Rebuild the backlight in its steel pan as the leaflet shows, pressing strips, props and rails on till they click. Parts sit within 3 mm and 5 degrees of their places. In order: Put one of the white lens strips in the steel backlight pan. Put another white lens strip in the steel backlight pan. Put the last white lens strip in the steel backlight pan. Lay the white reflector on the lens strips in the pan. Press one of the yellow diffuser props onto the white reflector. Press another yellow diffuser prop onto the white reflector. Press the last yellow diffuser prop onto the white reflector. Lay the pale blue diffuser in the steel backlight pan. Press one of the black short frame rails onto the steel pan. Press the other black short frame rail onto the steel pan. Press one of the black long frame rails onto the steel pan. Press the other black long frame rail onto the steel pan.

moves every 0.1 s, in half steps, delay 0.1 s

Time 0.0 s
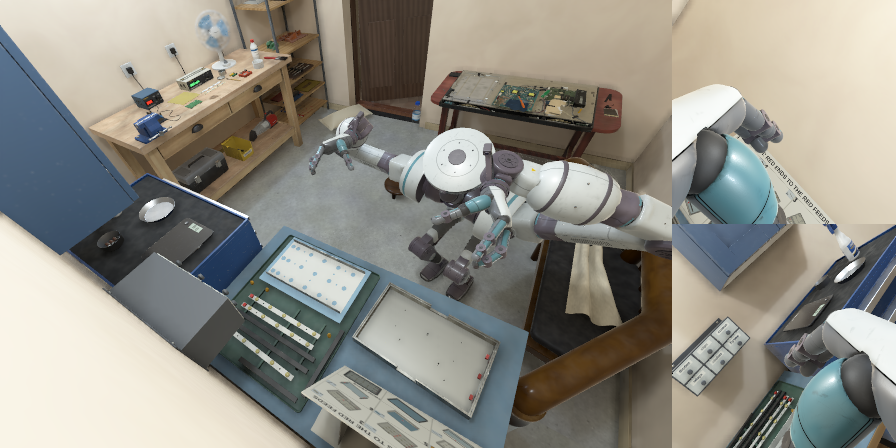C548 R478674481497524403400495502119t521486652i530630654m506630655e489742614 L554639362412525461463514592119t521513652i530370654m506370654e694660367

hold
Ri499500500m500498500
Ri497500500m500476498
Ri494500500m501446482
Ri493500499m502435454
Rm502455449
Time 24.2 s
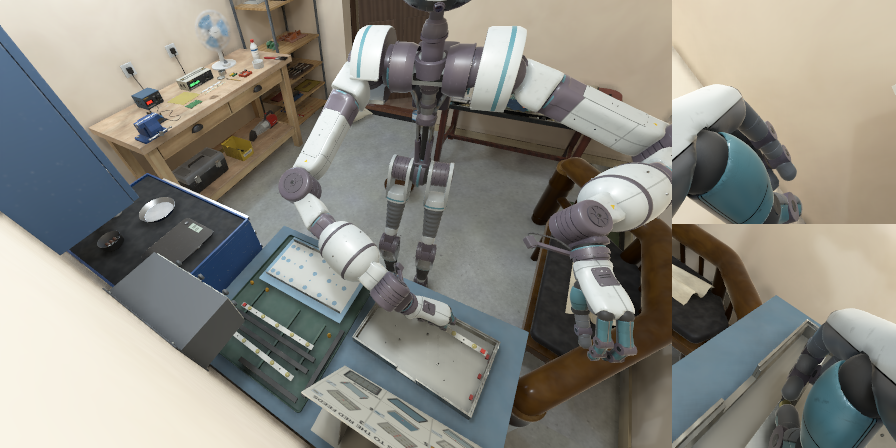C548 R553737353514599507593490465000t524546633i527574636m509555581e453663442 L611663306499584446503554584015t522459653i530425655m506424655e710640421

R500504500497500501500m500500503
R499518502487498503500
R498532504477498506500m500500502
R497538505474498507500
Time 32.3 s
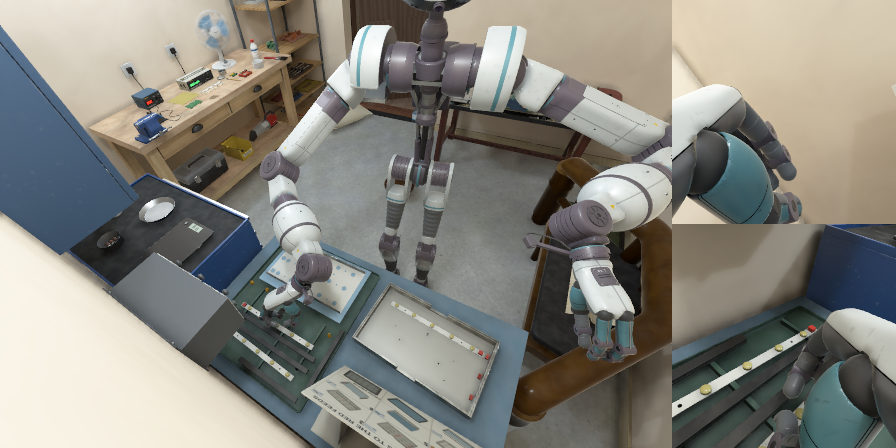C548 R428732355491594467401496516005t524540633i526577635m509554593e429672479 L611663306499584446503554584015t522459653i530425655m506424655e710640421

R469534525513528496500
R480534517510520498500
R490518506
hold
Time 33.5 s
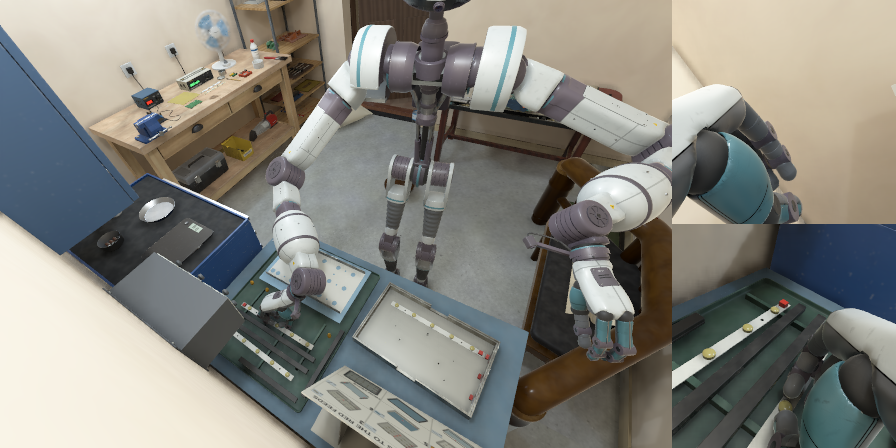C548 R424743359490596474404498529005t524540632i526577635m509554593e433675477 L611663306499584446503554584015t522459653i530425655m506424655e710640421

Rt500499501
Rt500500501i500498500
R498502499t499504501i500495500
Rt500504501
Ri500498500
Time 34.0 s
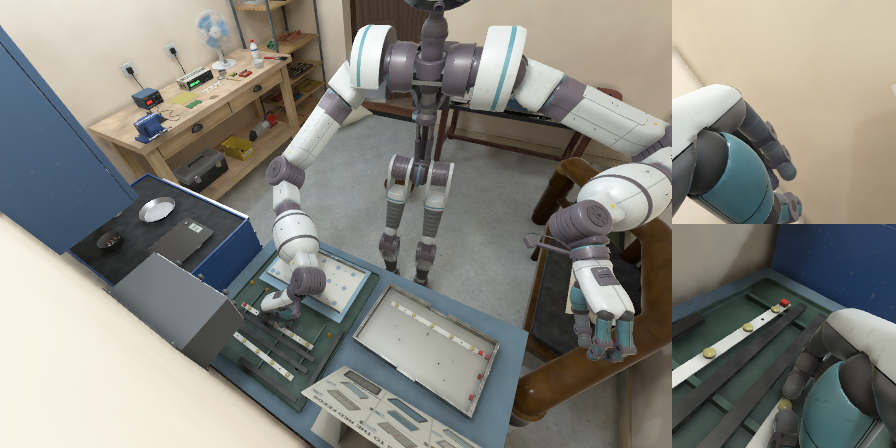C548 R424743359490596474404498529002t524542633i527574636m509554593e433675477 L611663306499584446503554584015t522459653i530425655m506424655e710640421

Rt500503500i500501499
hold
Rt500503500
hold
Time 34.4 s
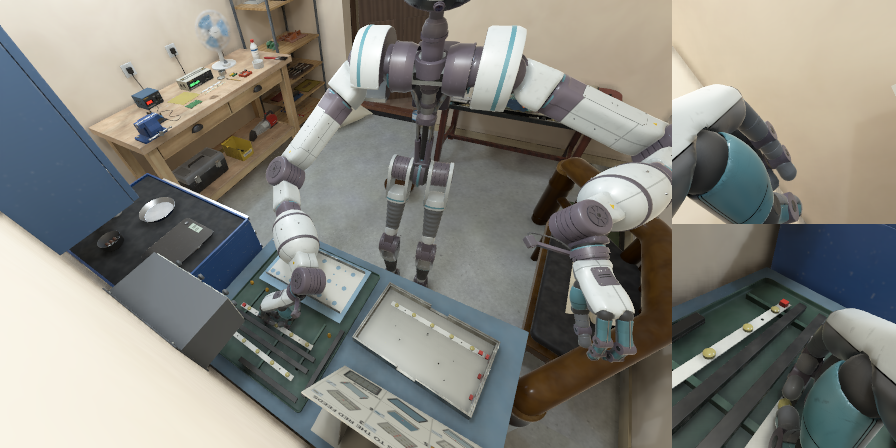C548 R424744359490596474404498529000t524546632i527575635m509554593e433675477 L611663306499584446503554584015t522459653i530425655m506424655e710640421

Rt500503501
hold
Rt500498501
Rt500499499i500498499m500500499
Rt500501499i500497499m500499496
R500494500
R500486500m500500496
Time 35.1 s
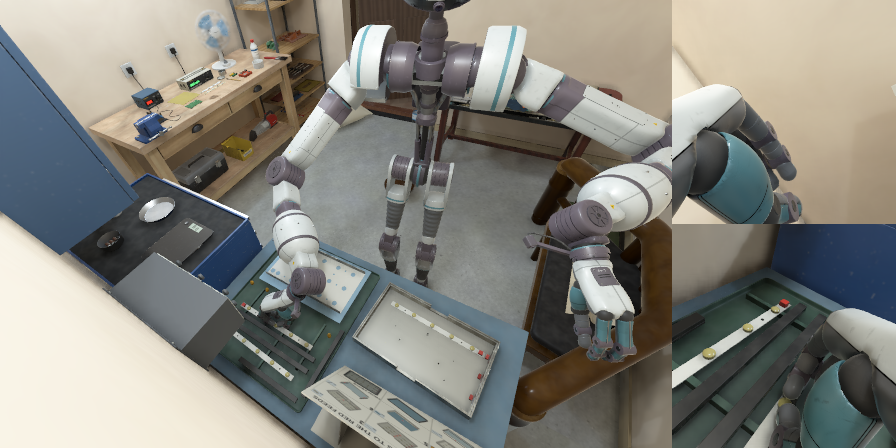C548 R424743359490596474404498529000t524547633i527575635m509554590e433675477 L611663306499584446504554584015t522459653i530425655m506424655e710640421

R498474499m500500496
R498468499m500500496
R500476500t500501500i500499500m500500496
Rm500501498
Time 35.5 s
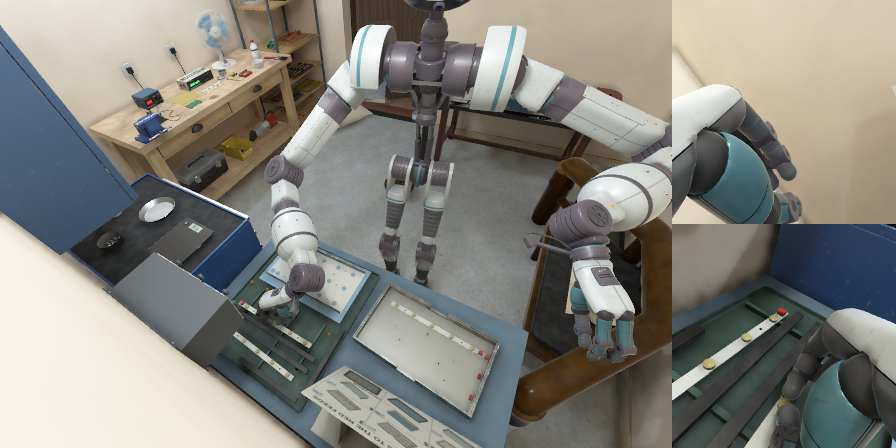C548 R423738359490596474404498529000t524547633i527575635m509554585e432674477 L611663306499584446503554584015t522459653i530425655m506424655e710640421

Rm500501500
Ri500498499
hold
R511486501502492501500
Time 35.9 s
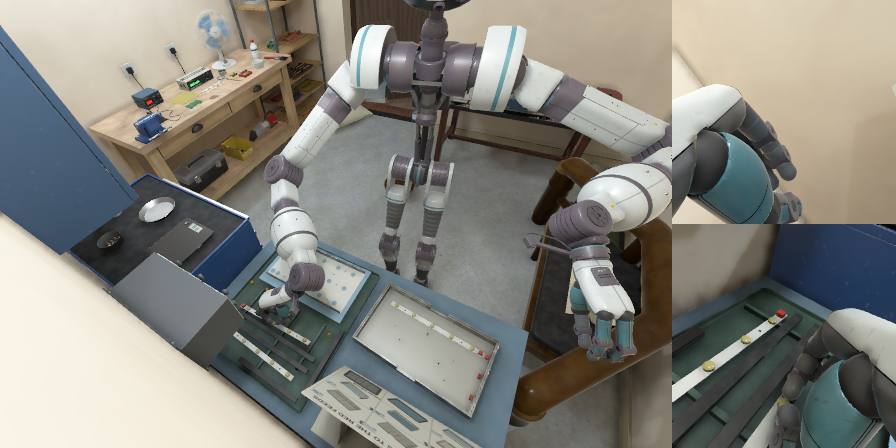C548 R423738359490596474404498529000t524547633i527575635m509555584e432674477 L611663306499584446503554584015t522459653i530425655m506424655e710640421

R529458501502476501500e474480516
R545436500499464502500e463470524
R551430501499460502500m500500501e461468527
R553438502500458500500e467472526
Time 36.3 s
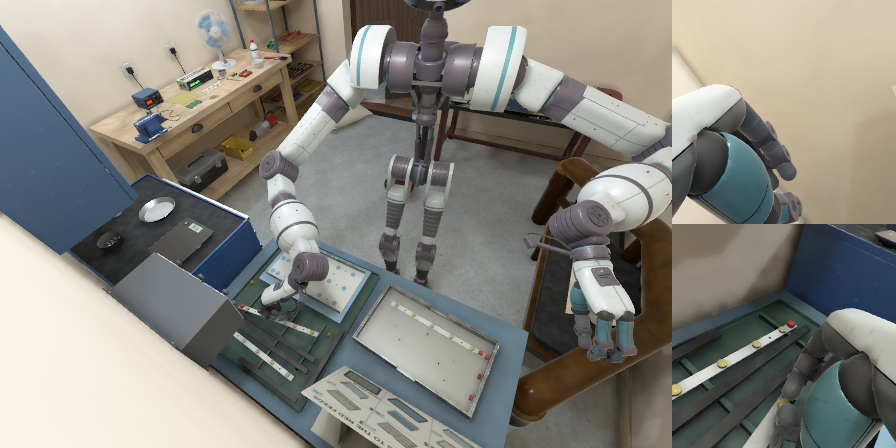C548 R431728359493596472401496509000t524547633i527575635m509555585e426670481 L611663306499584446503554584015t522459653i530425655m506424655e710640421

R551444501502458501500t500502499e470472523
R554454500502458501500m500500499e473474522
R556458499500458500500i500497499m500500498e477476520
R554462500500458500500t501503499m500500497e478478518
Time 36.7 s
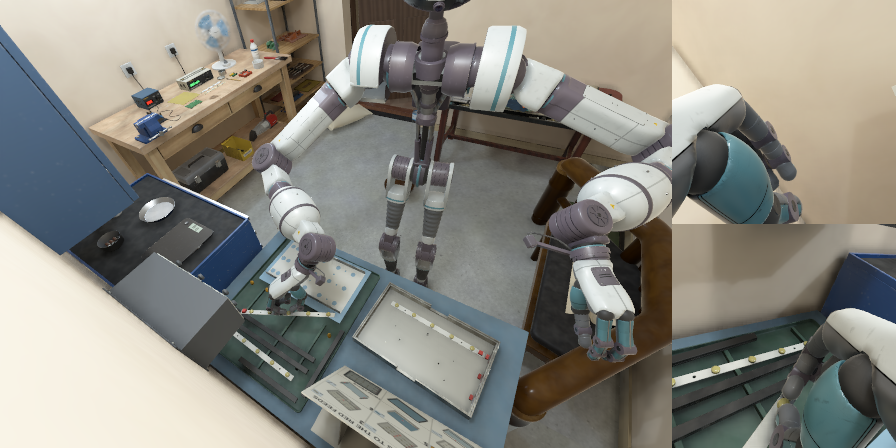C548 R442718359500596472402494481000t524547633i527574635m509555584e421664485 L611663306499584446504554584015t522459653i530425655m506424655e710640421

R555462501502458501500e478476516
R555466501502460501500m500500498
R555468501502460501500
R556472499500458500500
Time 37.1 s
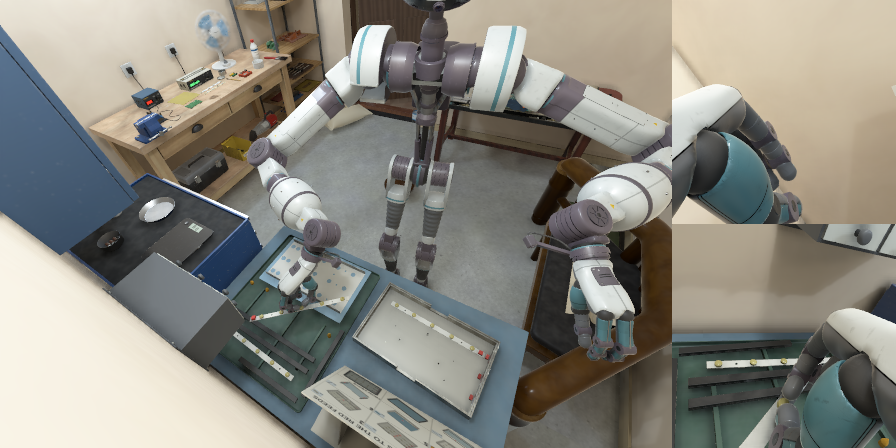C548 R454711359506596474411493454000t525547633i527574635m509555582e418660487 L611663306499584446504554584015t522459653i530425655m506424655e710640421

R556474499500458500500
R557478498500458500500e487478504
R557482498502458501500
R557484498502458501500
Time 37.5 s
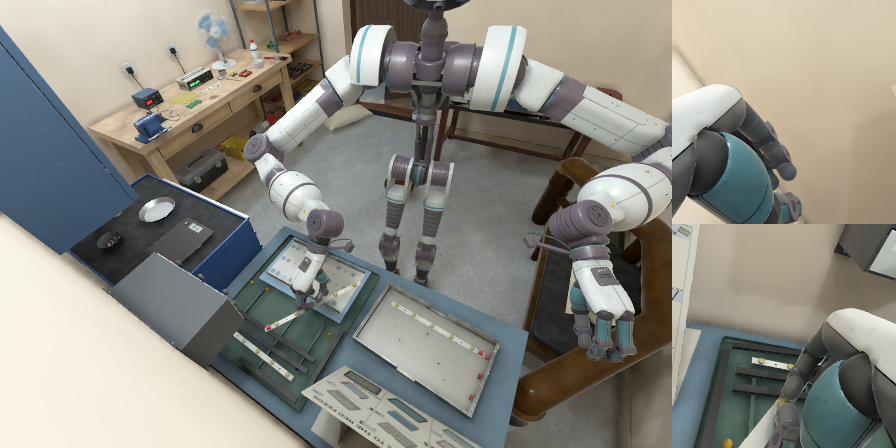C548 R465706359511597477428492431000t525547633i527574635m509555581e415657488 L611663306499584446503554584015t522459653i530425655m506424655e710640421

R557486498502458501500
R558490496500458500500
R557492493500458500500
R556494492500460500500e497484485
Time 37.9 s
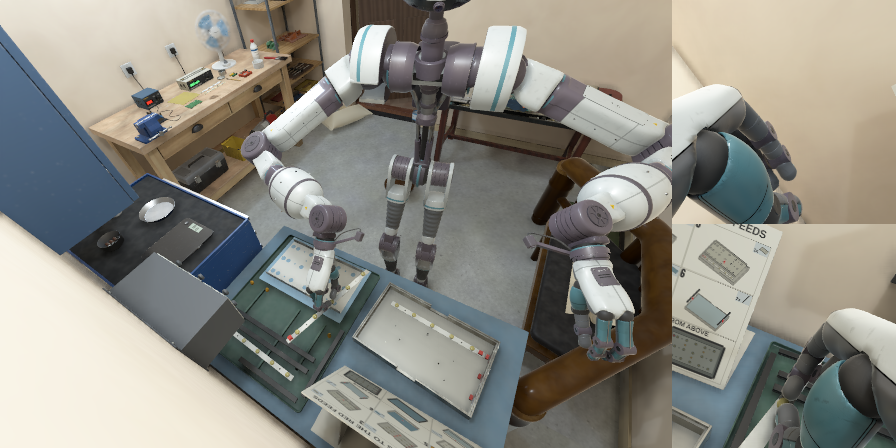C548 R477704359516597482451492413000t525547633i527574635m509555581e414654487 L611663306499584446503554584015t522459653i530425655m506424655e710640421

R556496491502460501500e498482481
R556502491502458501500e502484479
R556502488500458500500e503486477
R556506488500458500500
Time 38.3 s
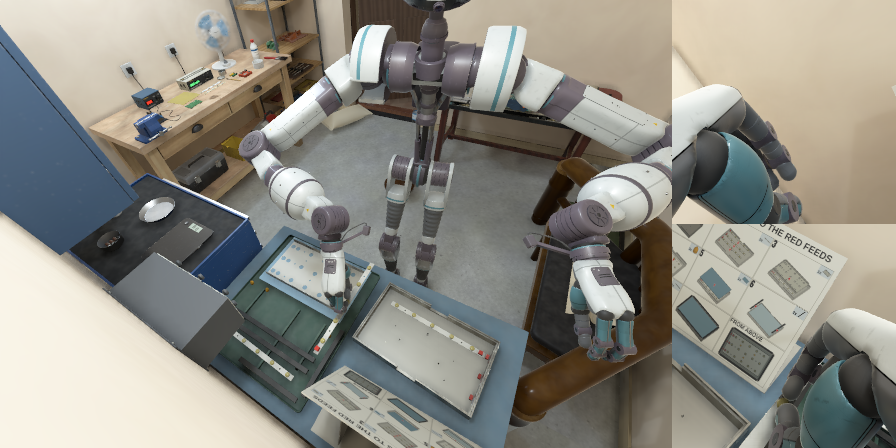C548 R489703357518598488478492403000t525547633i527574635m509555581e414651483 L611663306499584446503554584015t522459653i530425655m506424655e710640421

R555508485500460500500
R554508482502460501500
R554512482502458501500
R553516480500458500500
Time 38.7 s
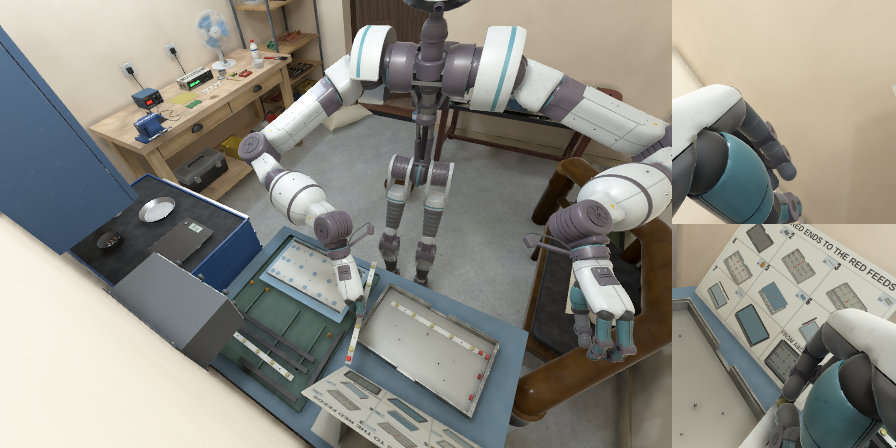C548 R500705354519598494506493400000t525547633i527574635m509555581e417649476 L611663306499584446503554584015t522459653i530425655m506424655e710640421

R549518478500458500500
R550522476500460500500e524484449
R549524473500460500500
R548524471500460500500
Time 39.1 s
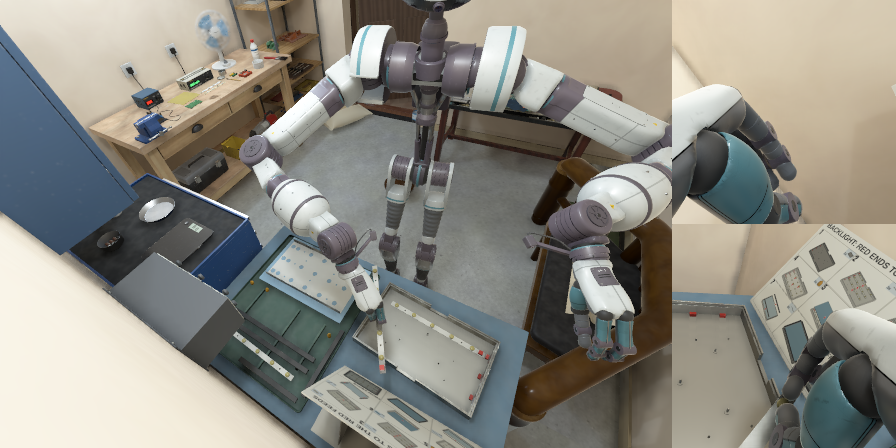C548 R510709350519598499534493406000t525547633i527574635m509555581e421646466 L611663306499584446503554584015t522459653i530425655m506424655e710640421

R547528470502458501500
R544530466500458500500
R542532465500460500500
R541534463499460502500
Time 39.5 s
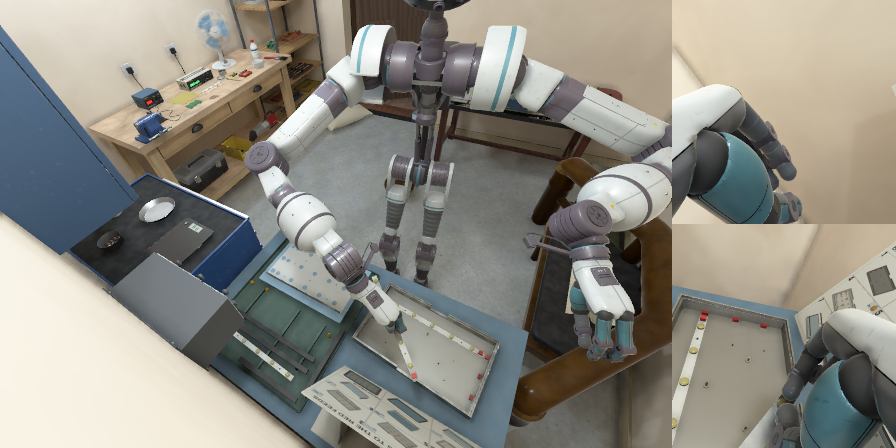C548 R519716344518598505559493420000t525547633i527574635m509555581e430647454 L611663306499584446503554584015t522459653i530425655m506424655e710640421

R541536460499460502500
R538538456499458502500
R536544456500458500500
R536544451500460500500
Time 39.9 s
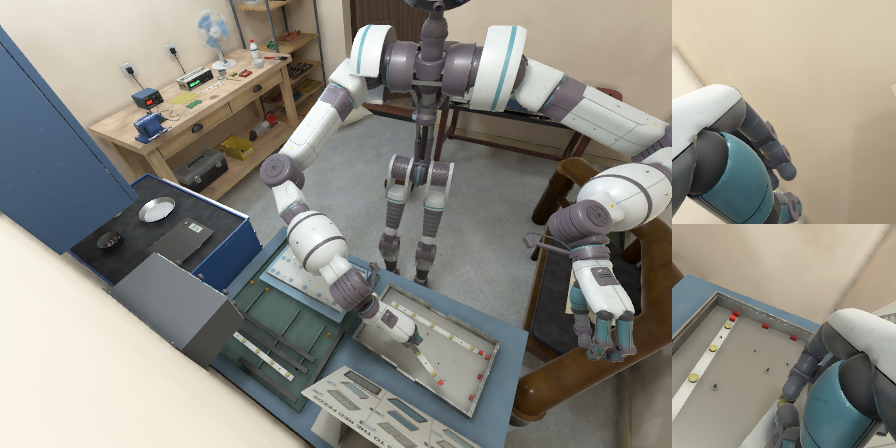C548 R527723336515598510580494440000t525547633i527574635m509555581e445653442 L611663306499584446503554584015t522459653i530425655m506424655e710640421

R533546449499460502500
R528550454499464502500
R521562468499474502500e594514451
R512554481499486502500e565510470
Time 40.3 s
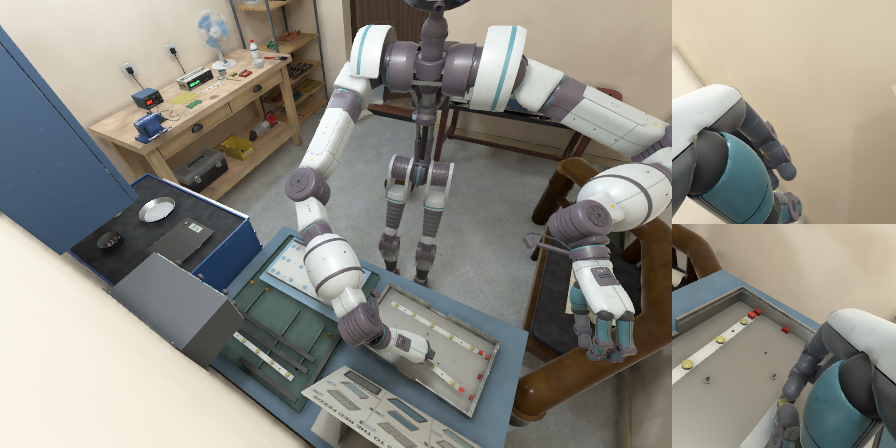C548 R532734327513598513592493461000t525547633i527575635m509555581e466657430 L611663306499584446503554584015t522459653i530425655m506424655e710640421

R504530493e527504487
hold
Rt499502499
R499500502t499501499m500500502
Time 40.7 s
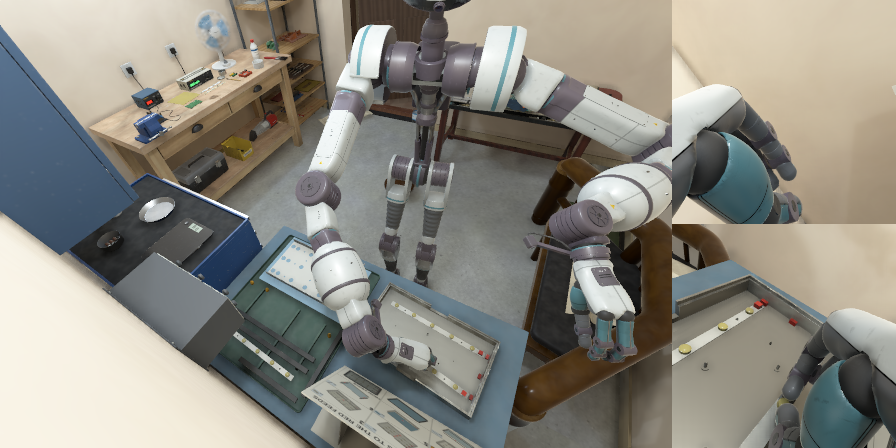C548 R533737326512598513593494463000t524547633i527574635m509555581e469658428 L611663307499584446504554584015t522459653i530425655m506424655e710640421

R500502500497498501500
R500514500487496503500m500500503
R501526503475494505500i500498499
R499532506470494505500
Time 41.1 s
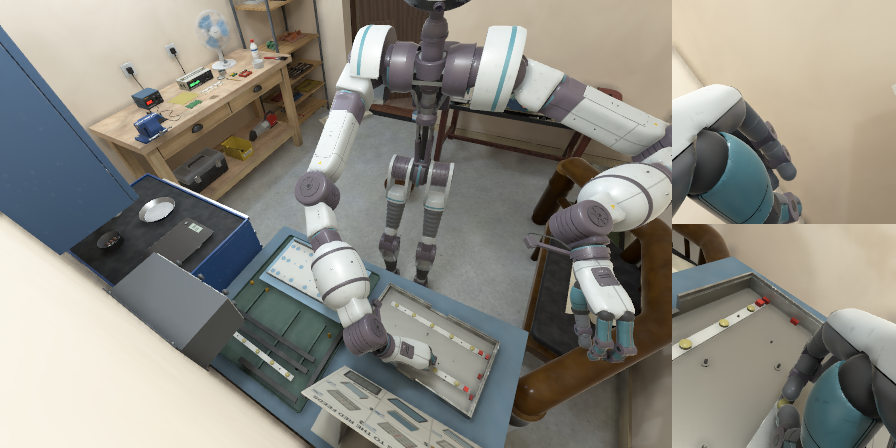C548 R533740326510599506594493466000t524547633i527574635m509555584e467660430 L611664306499584446503554584015t522459653i530425655m506424655e710640421

R500528504471494503500
R501524503483496503500
R502518501
R501516498
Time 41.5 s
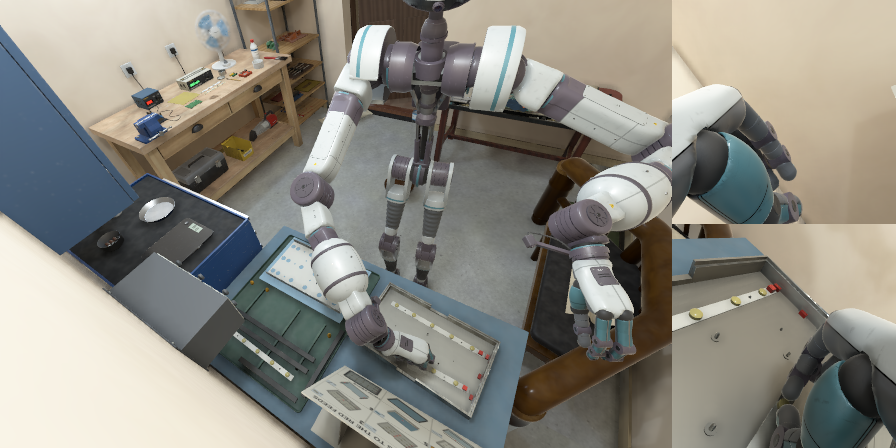C548 R533744326507599493595491470000t523546633i527574635m509555585e464663435 L611663307499584446504554584015t522459653i530425655m506424655e710640421

R500524500500500500500
R500530500
R500536500t501503500
R500536500m500500499
